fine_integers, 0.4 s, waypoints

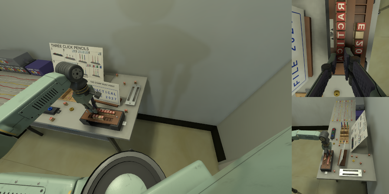R 658 97 863, 0 0 -100, -83 56 0, 15. Base. Camera 227 -32 1345, 61 -27 -75, -41 -91 0
65766,9733,86326,14666,-27767,49,1493,0,0,0

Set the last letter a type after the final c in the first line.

65808,9770,86058,14668,-27727,70,15,-3,-9,1
